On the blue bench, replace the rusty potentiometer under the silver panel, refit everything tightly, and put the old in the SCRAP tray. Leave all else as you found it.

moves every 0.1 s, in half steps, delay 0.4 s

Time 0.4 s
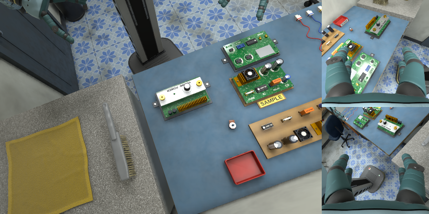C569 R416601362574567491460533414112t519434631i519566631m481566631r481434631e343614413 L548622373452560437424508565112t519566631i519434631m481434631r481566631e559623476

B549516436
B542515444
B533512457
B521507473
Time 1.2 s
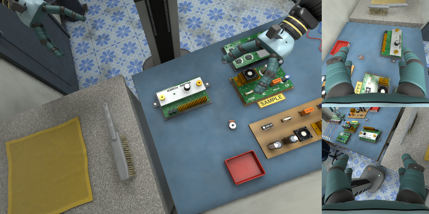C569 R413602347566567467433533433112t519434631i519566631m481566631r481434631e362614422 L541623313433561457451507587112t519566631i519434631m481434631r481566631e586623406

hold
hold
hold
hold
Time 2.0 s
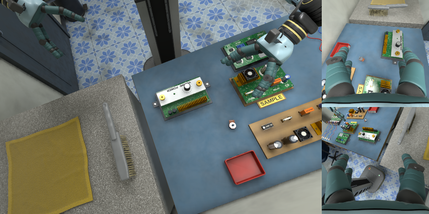C569 R413602347566567467433533433112t519434631i519566631m481566631r481434631e362614422 L540623313433561457451507587112t519566631i519434631m481434631r481566631e586623405

R501500502501500498500
R508500502504500495500e500506492
R515500500509502492500e501512484
R523502499514502488500e502518473
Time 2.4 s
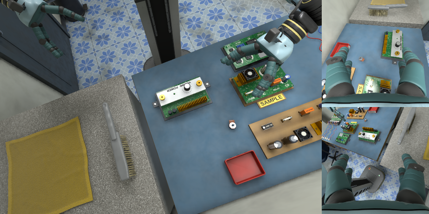C569 R412602347566567467433533433112t519434631i519566631m481566631r481434631e362614422 L540623313433561457451507587112t519566631i519434631m481434631r481566631e586623405

R530502497519502485500e505524464
R540502497525502480500e507528454
R549500498529502479500e508532444
R558500501535502479500e511532434
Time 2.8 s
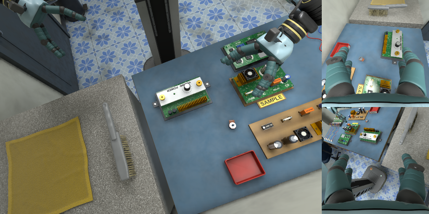C569 R415602347569566469434539435112t519434631i519566631m481566631r481434631e362616420 L540623313433561457451507587112t519566631i519434631m481434631r481566631e586623405

R565498501539500480500e512530424
R572496505544498484500e515526415
R577496508549498490500e518520405
R581494514553498497500e522512398
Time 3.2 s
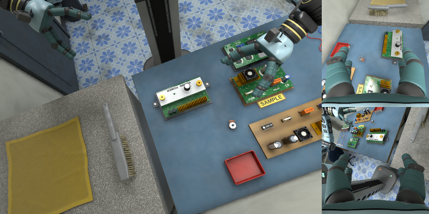C569 R423602347576561479439557444112t519434631i519566631m481566631r481434631e363621411 L540623313433561457451507587112t519566631i519434631m481434631r481566631e586623405

R583494514557502505500e526504391
R587490503565516507500e533500391
R593484490574534505500e540498393
R601478484577548506500e546492395
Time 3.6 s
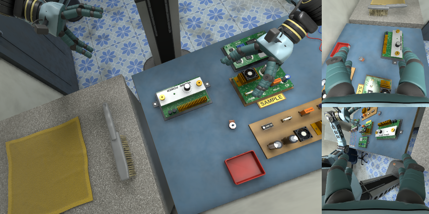C569 R436602348581559498444575463112t519434631i519566631m481566631r481434631e366624395 L540623313433561457451507587112t519566631i519434631m481434631r481566631e586623405

R606476486578554511500e550484396
R609476491579556515500e552470397
R609480497577560521500e553458401
R606486502572564524500e550446409
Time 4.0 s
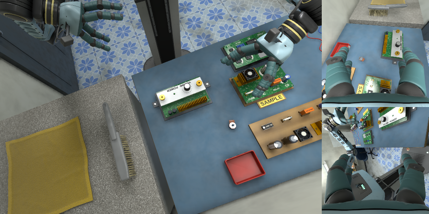C569 R450600348579560510439579499112t519434631i519566631m481566631r481434631e370624381 L540623313433561457451507587112t519566631i519434631m481434631r481566631e586623405

R603494506567566528500e549436414
R596504508560570530500e546426422
R586512507555574531500e543416432
R574520503547578531500e541410441
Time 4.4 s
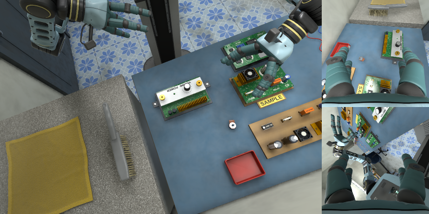C569 R471597346575565513442555560112t519434631i519566631m481566631r481434631e381617358 L540623313433561457451507587112t519566631i519434631m481434631r481566631e586623405

R561528497539580529500e535408452
R549532490532582526500e532404462
R537534482525580522500e529410471
R526534474518580518500e523408480
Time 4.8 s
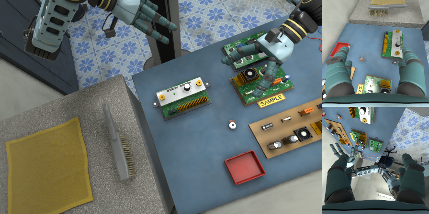C569 R487599346566575507469519593112t519434631i519566631m481566631r481434631e389603345 L541623313433561457451507587112t519566631i519434631m481434631r481566631e586623405

R516532467511576512500e520414489
R506528464508572509500e514422494
R499524462505566506500e515432498
R492520462501558504500e512438502
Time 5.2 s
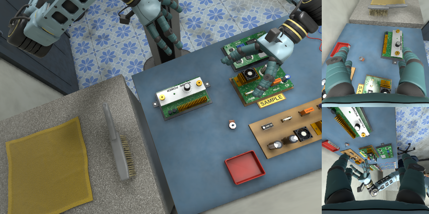C569 R494605343553584491515501599112t519434631i519566631m481566631r481434631e395587339 L541623313433561457451507587112t519566631i519434631m481434631r481566631e586623405

R491516466499548502500e511448503
R490510470498540499500e505462504
R490506476498530499500e503472503
R492502485498520499500e503480503
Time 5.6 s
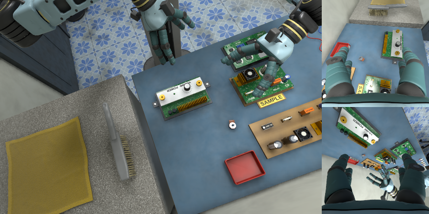C569 R495610336542587475553499585112t519434631i519566631m481566631r481434631e397574339 L541623313433560457451507587112t519566631i519434631m481434631r481566631e586623405

R495502494498510499500
hold
hold
R498498501
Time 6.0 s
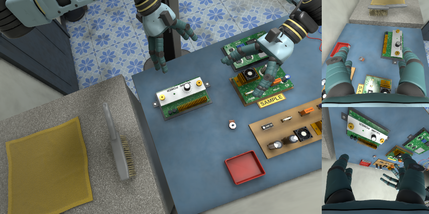C569 R494612331536587467568500573112t519434631i519566631m481566631r481434631e398569339 L541623313433560457451507587112t519566631i519434631m481434631r481566631e586623405

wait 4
R497498503
hold
hold
hold
R506520493t500508500i500492500m500492500r500508500 L500500513503506490500t500492500i500509500m500509500r500492500
R517542484t500512500i500488500m500488500r500512500 L503500526505512476500t500488500i500512500m500512500r500488500
R526564474t500511500i500489500m500489500r500511500 L503502540507520462500t500489500i500512500m500512500r500488500
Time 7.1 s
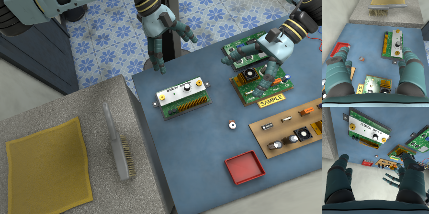C569 R493612331535587465570500571112t519434631i519566631m481566631r481434631e398568340 L541623313433560457451507587112t519566631i519434631m481434631r481566631e586623405

R532576470t500511499i500489499m500489499r500511499 L505504552510526453500t500489500i500511500m500511500r500489500
R533582468t500511500i500489500m500489500r500511500 L506504558512532445500t500489500i500511500m500511500r500489500
R533582468t500511500i500489500m500489500r500511500e537534488 L506504562516534440500t500489500i500511500m500511500r500489500
R529572473t500512500i500488500m500488500r500512500e532530491 L506506564516534438500t500489500i500511500m500511500r500489500e515452471
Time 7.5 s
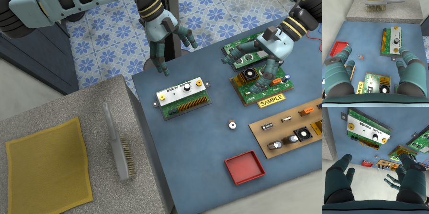C569 R495616329535587465570500571098t519443631i519557632m481557632r481443632e399569339 L541623316436566461456510589098t519557631i519443631m481443631r481558631e587622405

R521558477t500512500i500489500m500489500r500511500 L505506566516534438500t500489500i500511500m500511500r500489500e520438475
R512536487t500512500i500489500m500489500r500511500 L507506569514536438500t500489500i500511500m500511500r500489500e523428478
Rt500512500i500488500m500488500r500512500 L507506569514536439500t500488500i500511500m500511500r500489500e521424479
Rt500510500i500488500m500488500r500512500 L506506564515534442500t500488500i500512500m500512500r500488500e512432474
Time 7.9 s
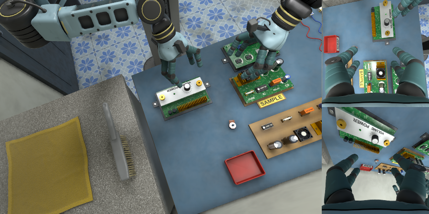C569 R502632322535587465570500571069t519458631i519543631m481544631r481457631e406577336 L543625327459589479480514597069t519542631i519456631m481456631r481544631e591613401

Rt500505500i500493500m500490500r500510500 L504506557514530448500t500494500i500512500m500512500r500488500e506442475
Rt500503500i500494500m500494500r500506500 L503506547511524457500t500494500i500506500m500506500r500494500e501456477
Rt500504499i500494499m500494499r500506499 L502504536510518467500t500499499r500497499e499466481
Rt500513497i500482495m500484495r500516495 L501502523506510481500t500490497i500512496m500512496r500488496
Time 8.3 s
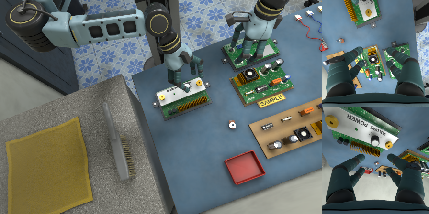C569 R504637320535587465570500571041t519473631i519530631m481530631r481470631e408579336 L545627339491599492505509599042t519528632i519469632m481469632r481531632e595601398

Rt500501500i500498500m500499500r500501500 Lt500499499i500502499m500502499r500498499
Rt500497501 Lt500493498i500512496m500512496r500488497
Lt500503501i500497501m500497501r500503501
hold
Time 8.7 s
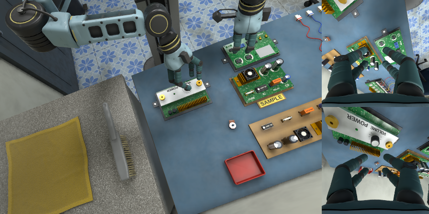C569 R504637320535587465570500571030t519477631i519524631m481523631r481477631e408579336 L546628346512599497517501598032t519523631i519475632m481475632r481525631e595595395

Ri500502500
Lt500502501r500503501
L497498503
hold
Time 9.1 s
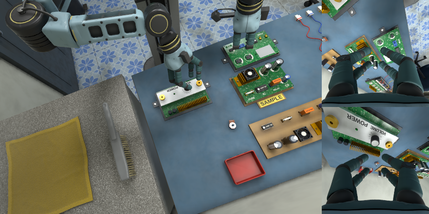C569 R504637320535587465570500571029t519477631i519522631m481523631r481477631e408579336 L546628346513599497518500598023t519520630i519481630m481481630r481519630e595594395

L497498503
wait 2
R499516502
R500534500
R500544500
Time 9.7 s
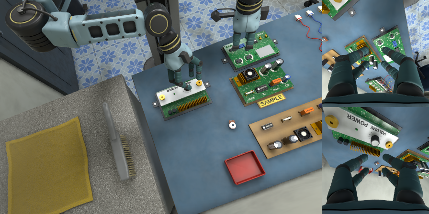C569 R504637320535587465570500571030t519477631i519524631m481523631r481477631e408579336 L546628347513599497518500598028t519522631i519478631m481478631r481522631e595594395

R500546500
R499540502
R498534501
R498530501
R498528501
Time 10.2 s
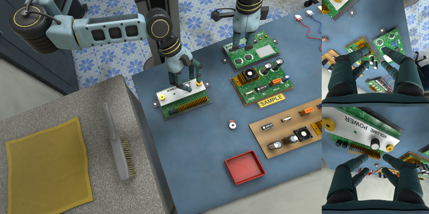C569 R504641320535587465570500571030t519477631i519524631m481523631r481477631e409581335 L546628347513599497518500598028t519522631i519478631m481478631r481522631e595594395

R499520502
hold
hold
hold
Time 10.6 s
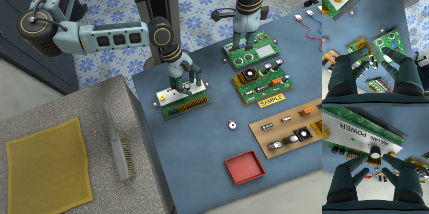C569 R504648320535587465570500571030t519477631i519524631m481523631r481477631e409586335 L546628347513599497518500598028t519522631i519478631m481478631r481522631e595594395

Rt500505500i500494500m500495500r500506500
Ri500490500
Rt500506500i500495500m500494500
Rt500505500i500495500m500494500r500506500
Rt500501499i500498499m500498499r500502499
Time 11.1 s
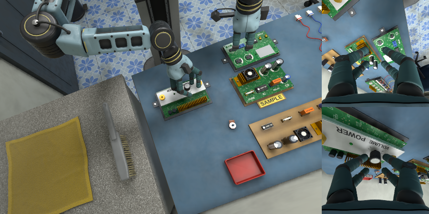C569 R504650320535587465570500571030t519477631i519523631m481523631r481477631e410587335 L546628347513599497518500598028t519522631i519478631m481478631r481522631e595594395

Rt500514494i500477490m500480491r500521491
Rt500526486i500461475m500464477r500536476
Rt500533479i500453462m500458466r500542465
Rm500466471r500533471
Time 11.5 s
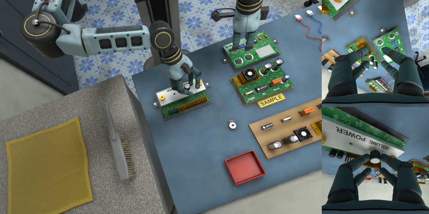C569 R504650320535587465570500571019t519482632i519518632m481516631r481484631e410587335 L546628347513599497518500598028t519522631i519478631m481478631r481522631e595594395

R497496503t500533480i500453461m500466471r500534471
R497494503
R497492503m500466470r500534470
R497490503
R497488503
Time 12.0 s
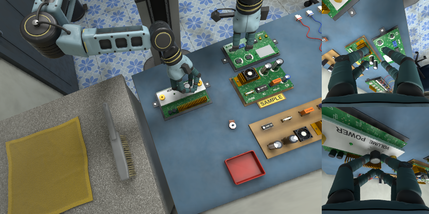C569 R504651320536587465570500571015t519485630i519516631m481505626r481496626e410587335 L546628346513599497518500598028t519522631i519478631m481478631r481522631e595594395

R497486503498500499500
R497484503
R498488501
R498488501e504486499
R498484501e498486499
R499480502
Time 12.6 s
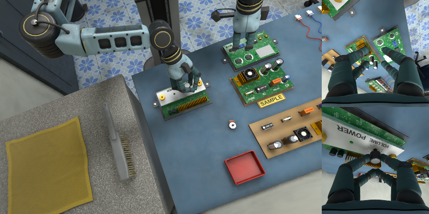C569 R504649320536586464570500571015t519485630i519516631m481505626r481496626e409586335 L546627347513599497518500598028t519522631i519478631m481478631r481522631e595594395

R499476502
R498472501
R498470501i500452459
R498474501
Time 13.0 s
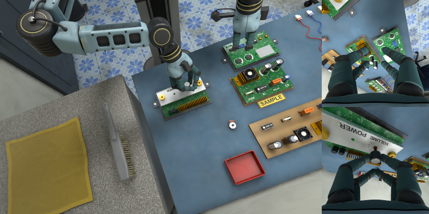C569 R504647320536586464570500571015t519485630i519516631m481505626r481496626e409584335 L546628346513599497518500598028t519522631i519478631m481478631r481522631e595593395

R499478504
hold
hold
hold
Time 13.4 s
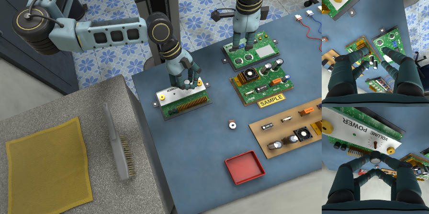C569 R504642320536586464570500571015t519485630i519516631m481505626r481496626e409582335 L546628346513599497518500598028t519522631i519478631m481478631r481522631e595593395

R498498501
hold
R497500503t500530483i500454464m500468474r500532474
R487502517t500525487i500460472m500474481r500526481
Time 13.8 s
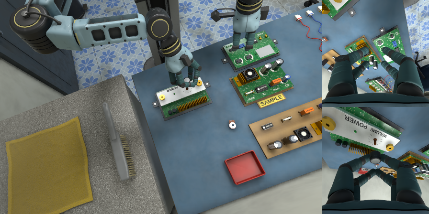C569 R504640320536586464570500571015t519485630i519516631m481505626r481496626e409581335 L546628346513599497518500598028t519522631i519478631m481478631r481522631e595593395

R473506536t500520492i500466480m500480488r500519488
R456510558t500517493i500470484m500484491r500516491e465502506
R445516573t500515494i500473486m500487493r500513493e458502508
R442524576502500501500t500514495i500476488m500489494r500511494e459508511
R447536572t500513496i500477490m500491496r500509496e464518510
R462552551t500512496i500478490m500492496r500508496e481526507
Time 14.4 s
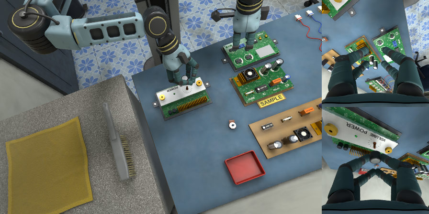C569 R501640323536586464570500571016t519484630i519516631m481505627r481495627e407581336 L546628346513599497518500598028t519522631i519478631m481478631r481522631e595593395

R476566530i500479491m500493497r500507497e489548507
R490568514t500512496i500480492e494558507
R496560507i501481492m500494497r500507497e498556508
R497548503t500511496r500506497e500540506
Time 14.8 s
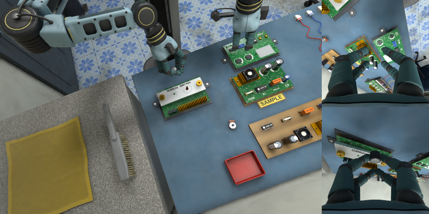C569 R491647337536586465570500571016t519483631i519516631m481506627r481495627e399584338 L546627347513599497518500598028t519522631i519478631m481478631r481522631e595593395

R499536504e503524503
R499522502
Ri501482492
Rm500494497
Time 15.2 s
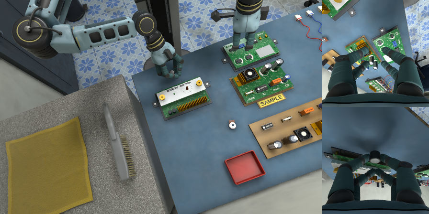C569 R490657338536587465570500571017t519483631i519516631m481506628r481494627e398591339 L546628346513599497518500598028t519522631i519478631m481478631r481522631e595594395

hold
hold
Rt500505499i500491497m500497499r500503499
Rt500499500i500499500m500499500r500499500 L496500501500502500500
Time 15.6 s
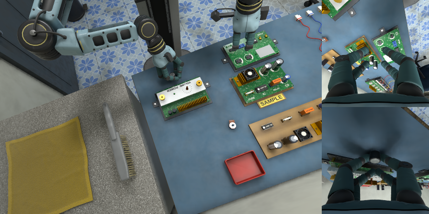C569 R490660338536587465570500571017t519483631i519516631m481507628r481494628e399595339 L546628346513599497518500598028t519522631i519478631m481478631r481522631e595594395

R498498501t500498500i500502500m500502500r500498500 L485504494500508500500e492494485
R498494501t500496500i500504500m500504500r500496500 L474510484502516501500e488490476
R498478501t500495500i500506500m500510501r500490501 L459516471502524501500e484480464
R498456501t500495500m500511502r500489502 L449522462501532502500e476478455
R497432497t500499500i500503500m500510503r500489503 L440526455501536502500e469480449
R494418486501500502500m500507502 L437528452501540502500e464492447
R485426458513502512500m500505501r500495501 L433530451499542504500
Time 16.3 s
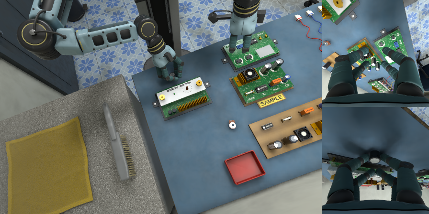C569 R490660338535587465570500571023t519479631i519519631m481509628r481491628e399594339 L543629345513599497524499597028t519522631i519478631m481478631r481522631e594593393

R476446428524506524500 L431530450499542504500
R472466406533508531500 L431530450501542504500
R471478395536508534500 L433530451501542504500
R471488402535506531500 L440530457501540504500
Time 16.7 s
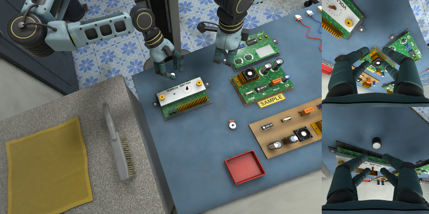C569 R489647335533588467571500571029t519477631i519523631m481521631r481479631e397587339 L532634335511599496547498588028t519522631i519478631m481478631r481522631e587590382

R473496415531506528500 L450532464499534504500
R480512442521504519500 L465536477499524502500
R489524467 L479538487
R493524488 L490528497
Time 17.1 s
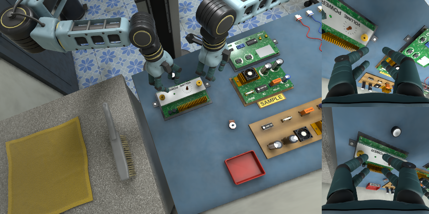C569 R484643318514598485574500568029t519477631i519523631m481522631r481478631e400581337 L520640326508600495568499574028t519522631i519478631m481478631r481522631e578592373

L496514501
hold
hold
hold
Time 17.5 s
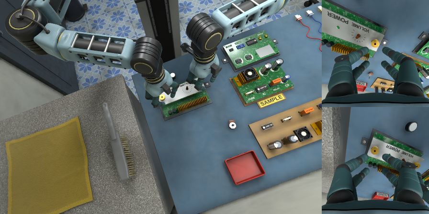C569 R481645310506600495575499566029t519477631i519523631m481522631r481478631e405582336 L516645323506600494575499566028t519522631i519478631m481478631r481522631e574594371

hold
R501498502 L502498501
hold
R501498502
L501498502
hold
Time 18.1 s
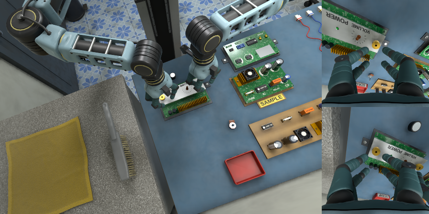C569 R481646310506600494575499566029t519477631i519523631m481522631r481478631e405583336 L516646323506600494575499566028t519522631i519478631m481478631r481522631e574595371

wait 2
R501514504499500502500 L501516502
R501530504 L501532502499498502500
R501538504 L501540502
R499536504 L501538502
R499524504 L501524504
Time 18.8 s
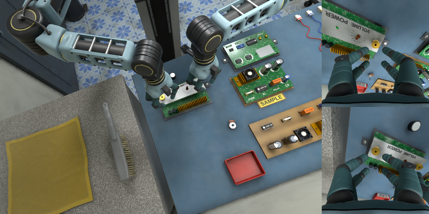C569 R481647310506600494575500566029t519477631i519523631m481522631r481478631e405583336 L516647323506600494575499566028t519522631i519478631m481478631r481522631e574595371

L499510504
hold
L499500502
hold
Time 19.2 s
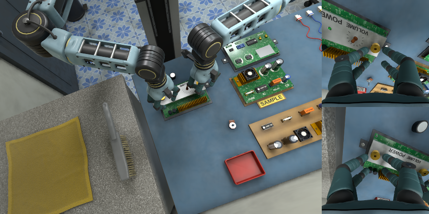C569 R481653311505600494575500566029t519477631i519523631m481522631r481478631e406586336 L516653323505600494574500567028t519522631i519478631m481478631r481522631e575598372

Rt500505500i500494500m500496501r500504501 Lt500495500i500504500m500504500r500496500
hold
R499498502500498500500t500505500m500496500r500504500 Lt500495500i500504500m500504500r500496500
Rt500505500i500495500m500494500r500506500 L499498502500498500500t500495500i500504500m500504500r500496500
R499498502500494500500t500503499i500495498m500494498r500505498 L499498502500494500500i500504500m500504500r500496500
R501500504500480500500t500507497i500487495m500488496r500512496 L501498504500480500500t500498499i500503499m500502499r500497499
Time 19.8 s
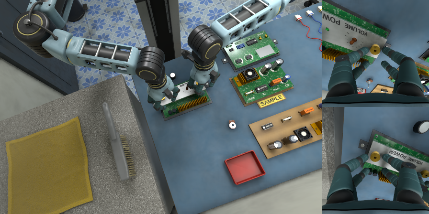C569 R481654311505600494575500566024t519480631i519520631m481521631r481479631e406586336 L516654323505600494574500567024t519520631i519480631m481480631r481521631e575598372

R504500507500460500500t500511495i500481492m500483493r500517493 L504498507500460500500t500493497i500510497m500509497r500491497
R505498512500426500500t500512495i500480491m500485493r500515493 L505498512500426500500t500488495i500517493m500515494r500485494
R507498517498396499500t500513495i500480491m500489495r500511495 L506498516500396500500t500488495i500519492m500515493r500485493
R504498520498376499500e500498500 L504498520500376500500t500486495i500520492m500512495r500488495
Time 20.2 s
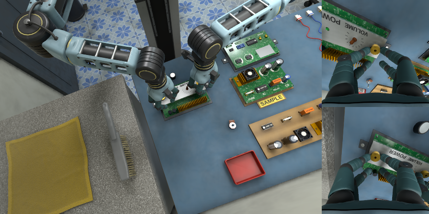C569 R481653311505600494573500568017t519483631i519517631m481515631r481485630e406586336 L516654323505600494573500568017t519516632i519483631m481484631r481516631e575598372

R501496523500366500500e500494500 L502498521500366500500
R498496522500362500500 L498498522500362500500
R494496521500362500500 L494496521501362498500
R490496520500362500500 L490496520501362498500e491528503
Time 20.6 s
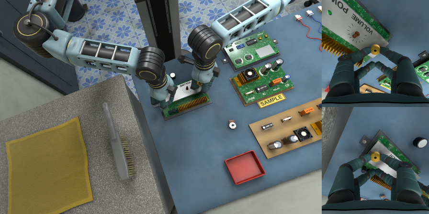C569 R482654312507600497535500594015t519485630i519516631m481506627r481494627e405586336 L517654325508600497534500594015t518515631i519484631m481494627r481506627e574600372

R486496519500362500500 L487496517501362498500
R483496516500362500500 L485498514500362500500
R482496511500362500500 L482498511500362500500e494512500
R479496506500362500500 L481496507498362499500e498502499
